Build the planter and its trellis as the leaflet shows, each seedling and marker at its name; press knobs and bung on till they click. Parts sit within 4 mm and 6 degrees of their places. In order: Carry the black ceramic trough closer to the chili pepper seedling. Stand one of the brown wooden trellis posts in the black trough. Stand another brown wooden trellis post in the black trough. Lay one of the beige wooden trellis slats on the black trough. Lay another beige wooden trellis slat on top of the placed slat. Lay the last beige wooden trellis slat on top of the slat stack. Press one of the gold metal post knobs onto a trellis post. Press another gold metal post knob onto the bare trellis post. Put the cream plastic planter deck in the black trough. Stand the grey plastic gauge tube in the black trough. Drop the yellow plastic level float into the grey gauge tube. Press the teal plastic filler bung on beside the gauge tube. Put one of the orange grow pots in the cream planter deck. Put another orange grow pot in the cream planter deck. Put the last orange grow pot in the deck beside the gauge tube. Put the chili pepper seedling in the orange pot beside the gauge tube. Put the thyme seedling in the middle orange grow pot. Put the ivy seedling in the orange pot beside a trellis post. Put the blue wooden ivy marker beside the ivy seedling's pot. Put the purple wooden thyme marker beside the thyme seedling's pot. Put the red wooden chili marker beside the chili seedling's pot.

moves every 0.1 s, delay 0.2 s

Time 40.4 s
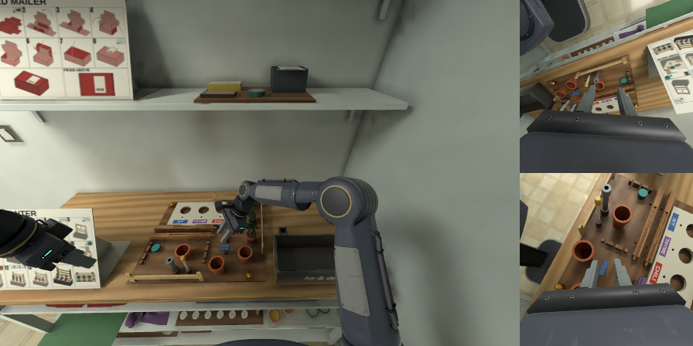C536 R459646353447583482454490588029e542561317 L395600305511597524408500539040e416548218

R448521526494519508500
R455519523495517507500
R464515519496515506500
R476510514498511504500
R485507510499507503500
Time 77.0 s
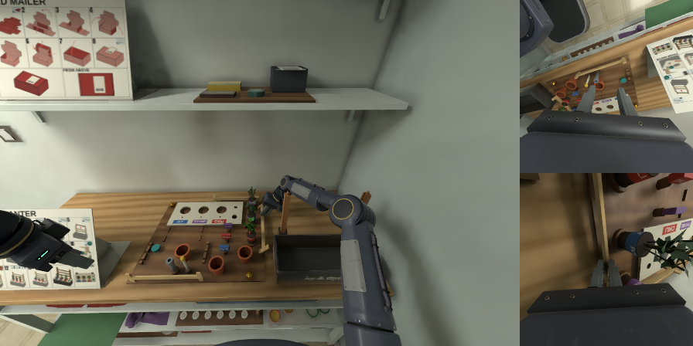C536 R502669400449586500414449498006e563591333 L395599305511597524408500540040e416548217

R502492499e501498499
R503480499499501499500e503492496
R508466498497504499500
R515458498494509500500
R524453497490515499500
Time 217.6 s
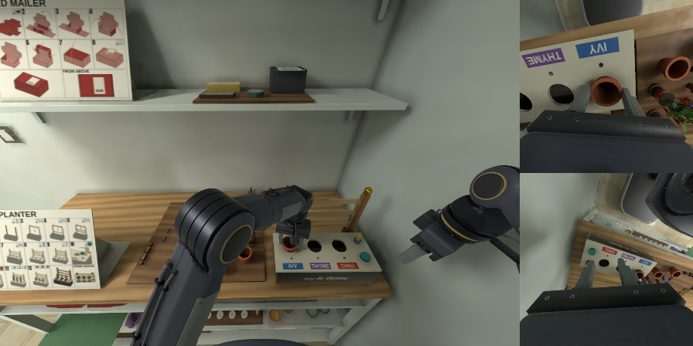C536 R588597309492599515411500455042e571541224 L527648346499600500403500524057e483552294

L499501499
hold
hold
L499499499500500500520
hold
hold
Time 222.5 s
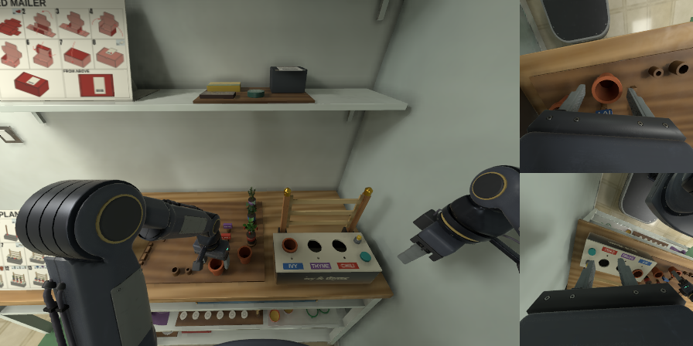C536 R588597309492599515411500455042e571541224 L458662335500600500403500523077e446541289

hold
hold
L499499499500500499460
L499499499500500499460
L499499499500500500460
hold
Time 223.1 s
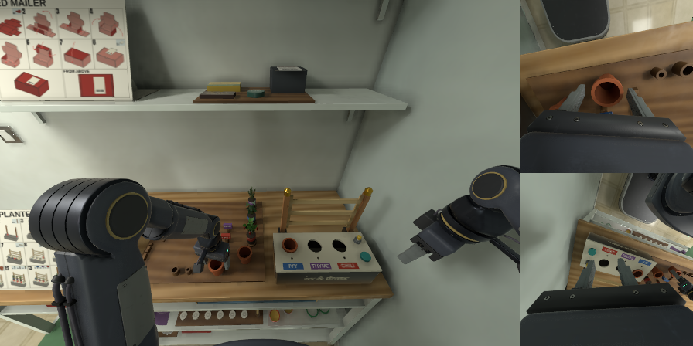C536 R588597309492599515411500455042e571541224 L458664335500600500403500523077e446542290

L500500499500500500460
L500500499500500500490
L500494499500500500490
L500483499500500500490
L504474500
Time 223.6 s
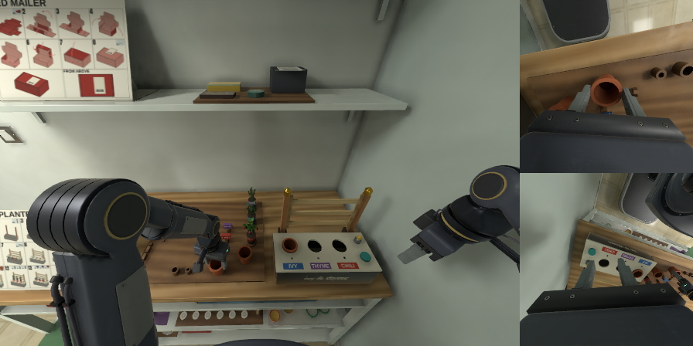C536 R588597309493599515411500455042e571541224 L458664335500600500403500523058e446542290

L512471501
L524470502499500500500e508494485
L537467504498501500500
L546468505
L553470506
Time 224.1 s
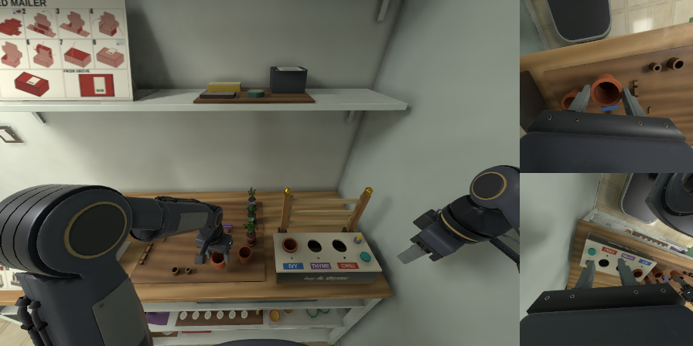C536 R588597309493599515411500455042e571541225 L465650336500600499403500523058e448538282

L556474506499500500500
L558477506
L558479506
L559479506500501499500
L559482505
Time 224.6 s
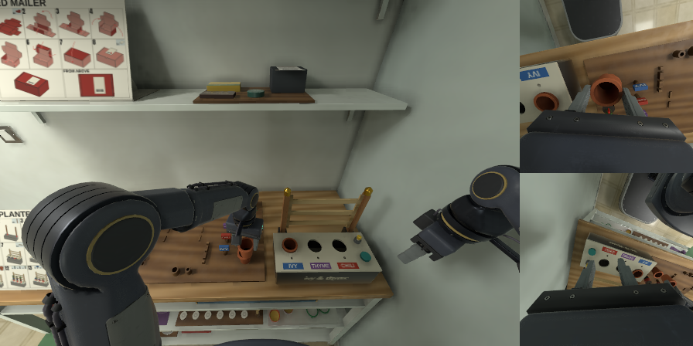C536 R588597309493599515411500455042e571541224 L490637339500600497403500524058e457538282

L560486505501500499500
L558493506
L558500506
L554506506501500500500
L549510505502499500500
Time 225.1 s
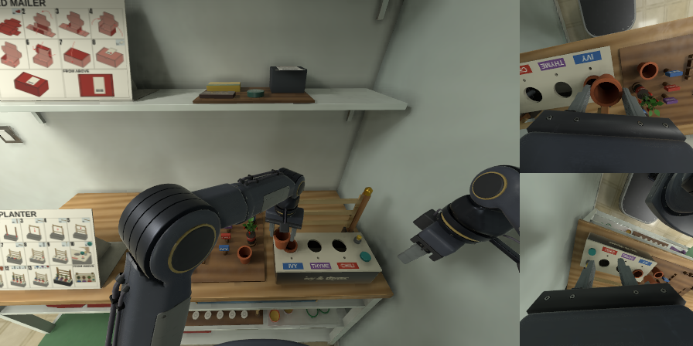C536 R588597309493599515411500455042e571541224 L521629343500600498403501524058e474544287

L542511504
L534511503
L526510503501500499500
L519507502
L511504501
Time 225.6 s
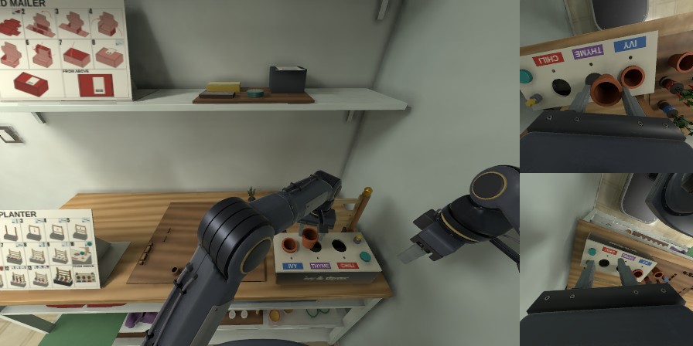C536 R588597309493599515411500455042e571541224 L545634346500600499403500524058e491556293

hold
L500500499
hold
hold
hold
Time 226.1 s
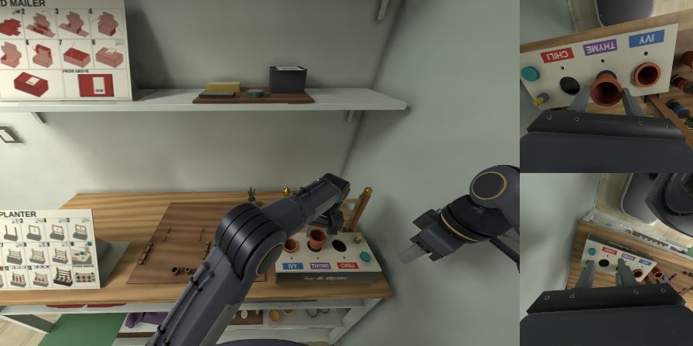C536 R588597309492599515411500455042e571541224 L551636346500600500403500524058e496560294

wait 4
L498498499
hold
hold
hold
L499508499
L499517499
L499522498
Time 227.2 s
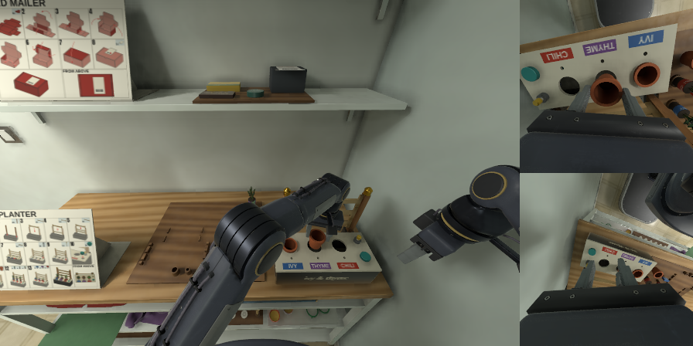C536 R588597309492599515411500455042e571541224 L551636346500600500403500524058e495560294

L499521499
L499518499
L499513499e505504499
L499509499
L499506499
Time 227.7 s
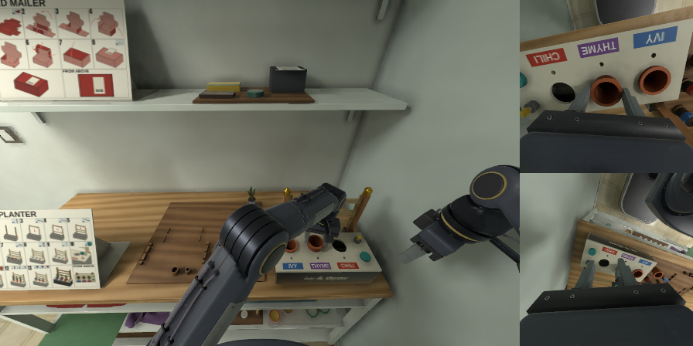C536 R588597309492599515411500455042e571541224 L551646346500600500403500524058e497563296

hold
hold
hold
L499499499500500500519
hold
hold
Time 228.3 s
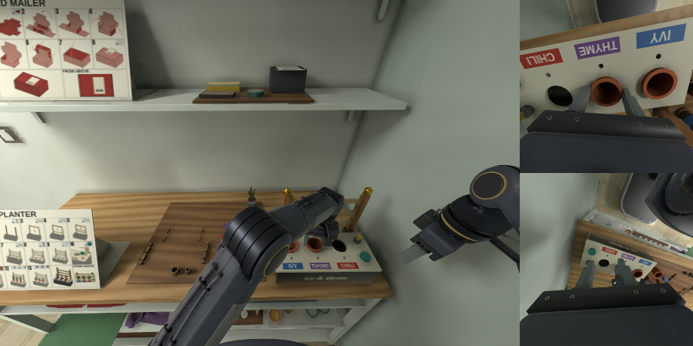C536 R588597309492599515411500455042e571541224 L551649346500600500403500524058e498564295

hold
hold
hold
L499494499
L498484499
L496477499501501499500
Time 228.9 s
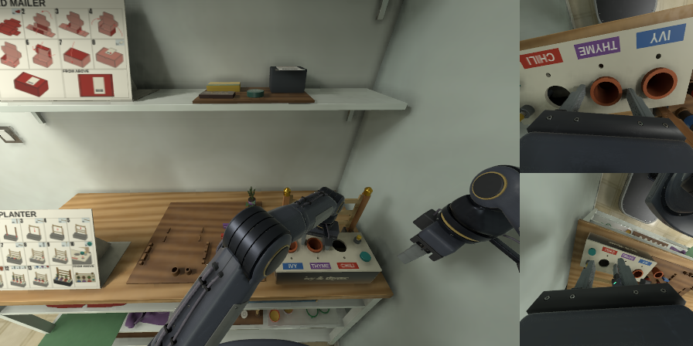C536 R588597309492599515411500455042e571541224 L551649346500600499403500524077e498564295

L492477498
L482482497502503499500
L470485497503504497500
L456490496504506496500
L446497496505506497500
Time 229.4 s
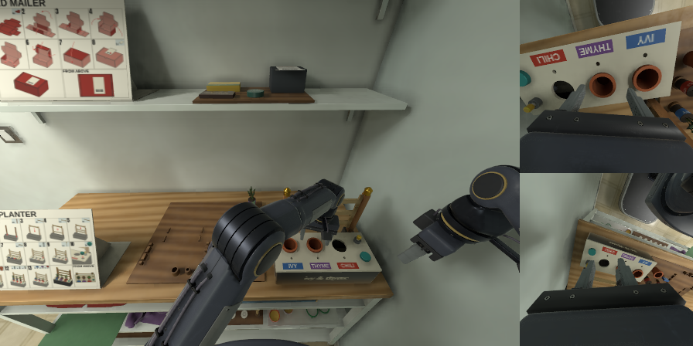C536 R588597309492599515411500455042e571541224 L548641346501600501403501526077e494558293

L441503496505506497500
L439505496505506497500
L439507497505506497500
L438509498505506498500
L441513498506506499500
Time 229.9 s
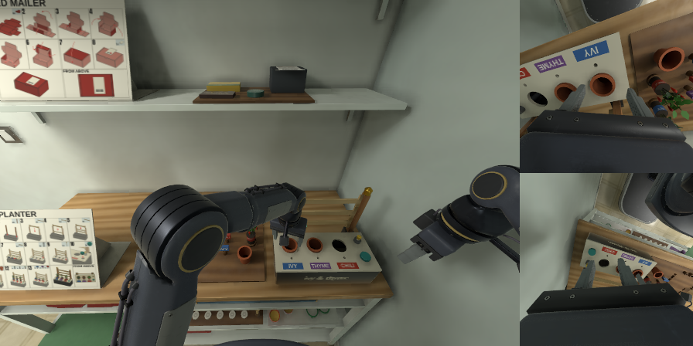C536 R588597309492599515411500455042e571541224 L521640344508599509407504536077e472543287

L445517499506505499500
L454519499506504500500
L462518500505503500500
L472514500504503500500
L480509500503502500500
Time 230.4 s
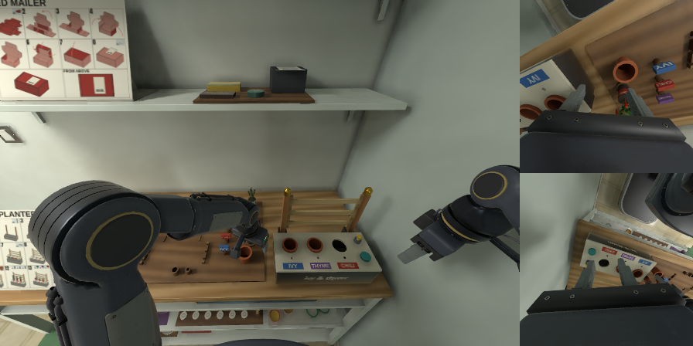C536 R588597309492599515411500455042e571541225 L493647344512598518411503545077e454539283

L488505500
hold
L499500499
hold
hold
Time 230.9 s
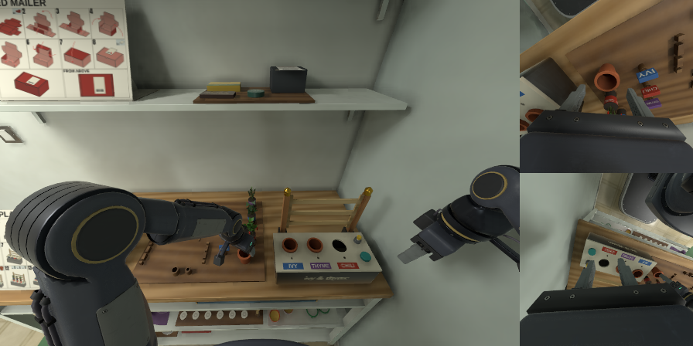C536 R588597309492599515411500455042e571541224 L483652344513597522412500548077e449539284

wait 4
L500508502
L500517504501500500500
L501521504
L501520503
L502516503
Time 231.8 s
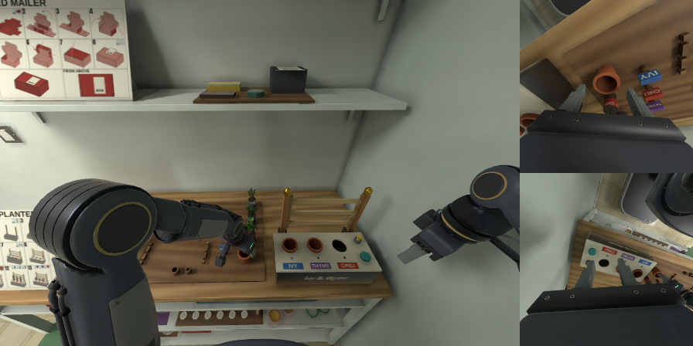C536 R588597309492599515411500455042e571541224 L484657345512597523412500548077e451540287

L501511502
hold
L499501499
hold
hold
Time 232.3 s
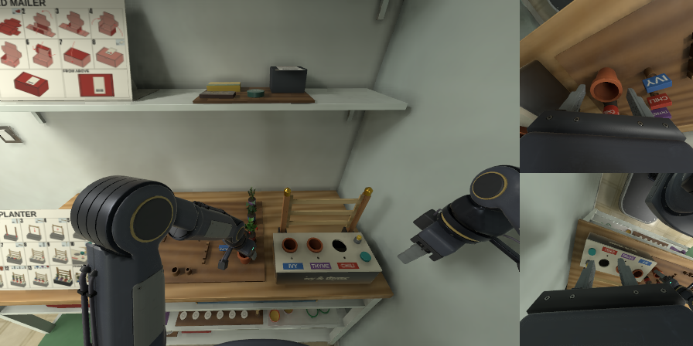C536 R588597309492599515411500455042e571541224 L484663347512596523412500548077e455543292

L500500499500500500460
L500500499500500500460
L500499499500500500460
L499499499
L499499499500500500460
L499500499500500500460
L499500499500500500490
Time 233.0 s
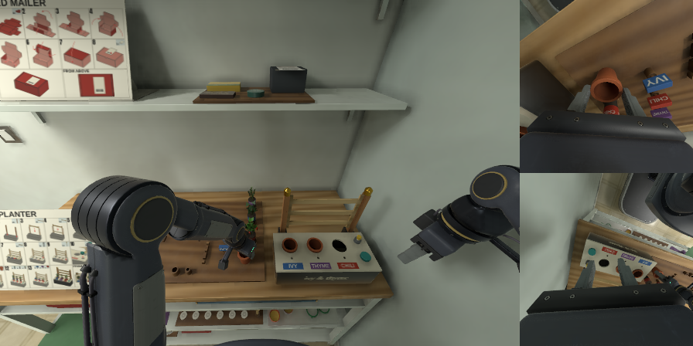C536 R588597309492599515411500455042e571541224 L484663347512597523412500548058e455543293

L499500499500500500490
L499493499500500500490
L499483499
L505470499
L515461498
L527456497500501499500
L536455496e505492478
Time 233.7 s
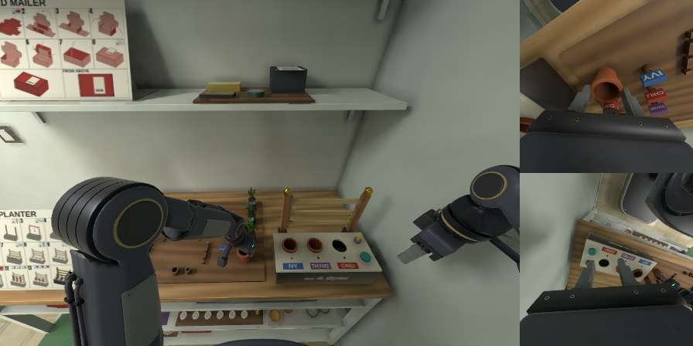C536 R588597309492599515411500455042e571541224 L485657346512597523412500548058e453541288

L543457497499501498500e511494484
L546463498e516498491
L547473499
L550480500
L555486501
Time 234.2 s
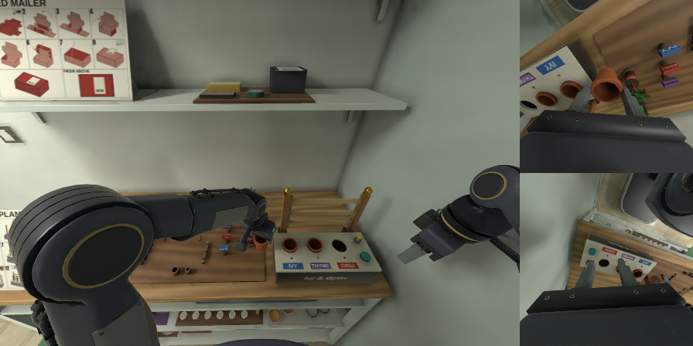C536 R588597309493599515411500455042e571541225 L504635346514597522413502549058e456537279

L558490502500500499500
L562493501
L564496501
L561501500
L556505500
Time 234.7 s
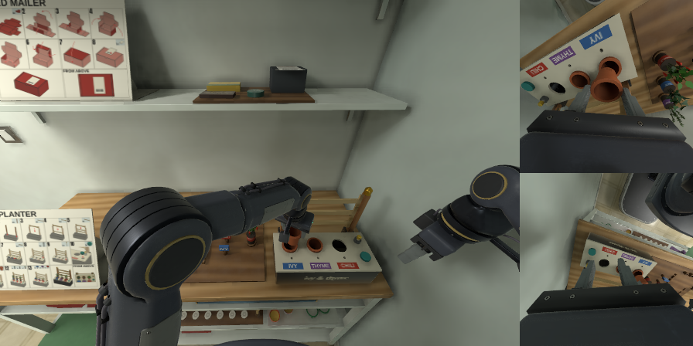C536 R588597309493599515411500455042e571541224 L536628347515597521413503549058e478544283

L551508500
L544510500501500500500
L539511499501499501500
L535510499
L529508499501500501500
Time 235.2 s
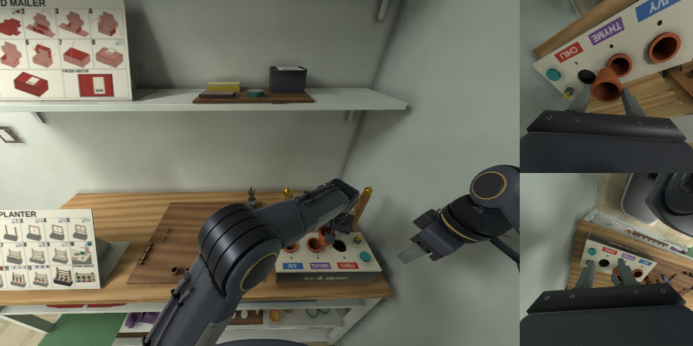C536 R588597309493599515411500455042e571541224 L561631347514597521413502549058e494555287

L521506499
L512503499501500500500
hold
hold
hold
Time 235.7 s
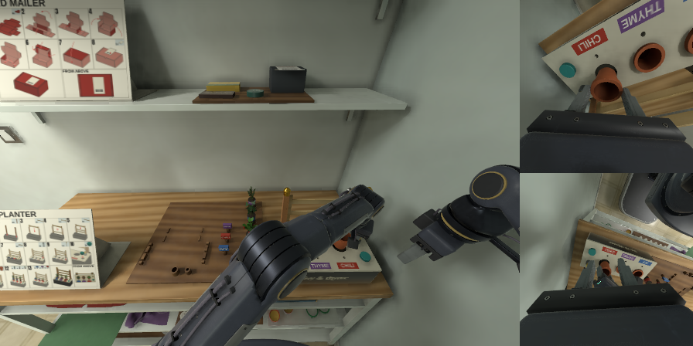C536 R588597309492599515411500455042e571541224 L575635347512597522412500548058e505566289

hold
hold
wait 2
L499508499
L500516499
L499522499
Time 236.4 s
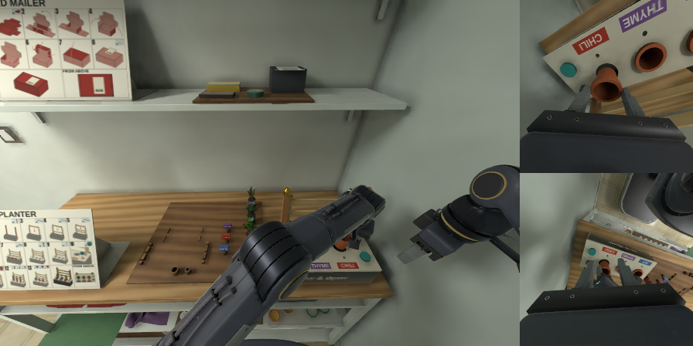C536 R588597309492599515411500455042e571541224 L575635347513597523412500548058e505566289

L499522499
L499519499
L499514499
L499508499
L499507498
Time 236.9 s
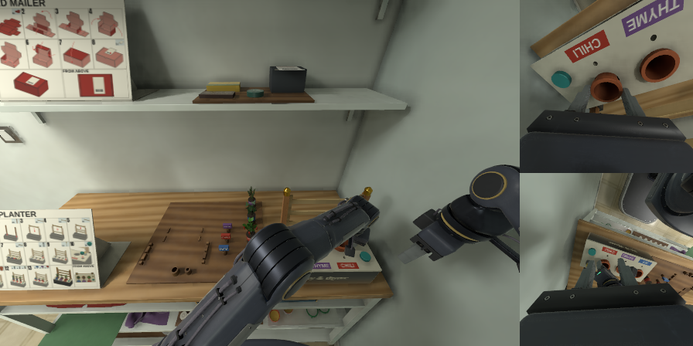C536 R588597309492599515411500455042e571541224 L575646348512597523412500548058e507568290

hold
hold
L499499499
hold
L499499499500500500519
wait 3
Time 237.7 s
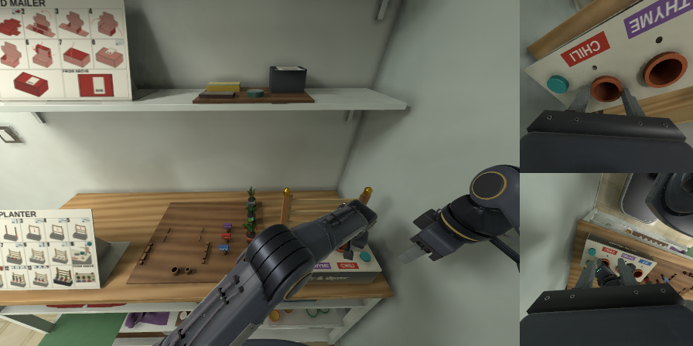C536 R588597309492599515411500455042e571541224 L576649348512597523412500548058e507569290

hold
hold
L498497499
L497488496
L494479494500501500500
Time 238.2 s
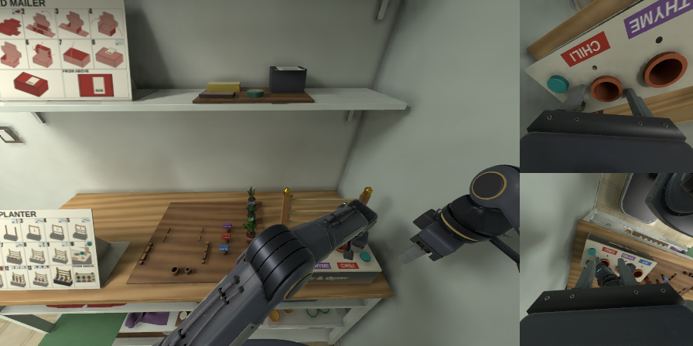C536 R588597309492599515411500455042e571541224 L576649348512597523412500548077e507569290

L487475493499504499500
L478476494498508497500
L466477495497512496500
L456477494497515495500
L447479494498517494500
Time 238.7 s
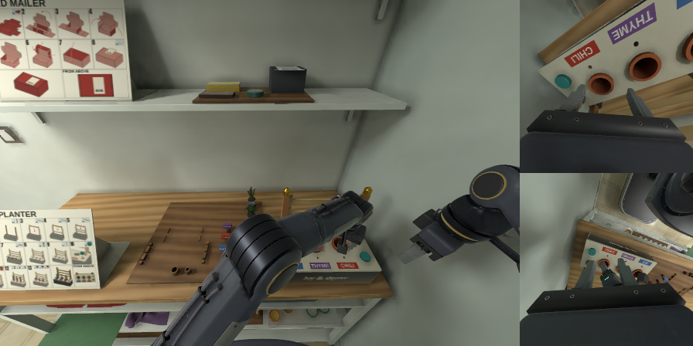C536 R588597309492599515411500455042e571541224 L569639345517597520417503555077e500561289

L441482495498517493500e438469502
L440487497499516494500
L438490501500516494486
L438492505501516493500
L438493510502515492500
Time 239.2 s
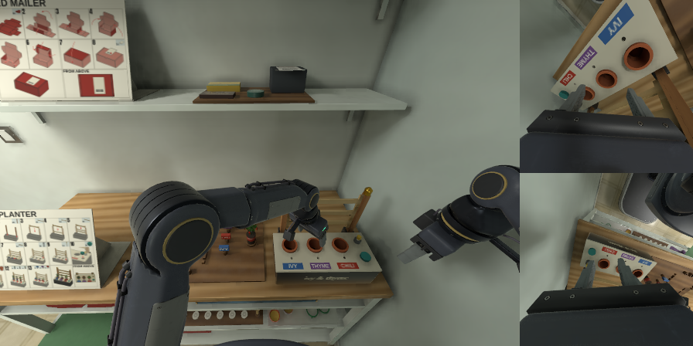C536 R588597309492599515411500455042e571541224 L541630343531594511437512576077e471545290

L440494515504514493500
L441494519506513493500
L443495522507513492500
L443498524507513492500
L444503525508512492500
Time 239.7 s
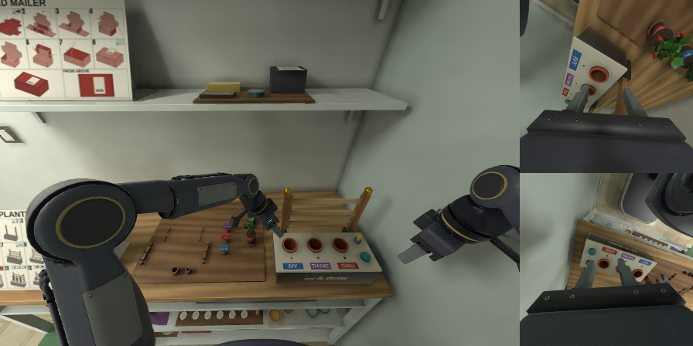C536 R588597309492599515411500455042e571541224 L511627350546589508460513591063e442542290

L447510524509512491500
L454522521508513490500
L465531516507513489500
L476534511505512490500
L485531506504510492500
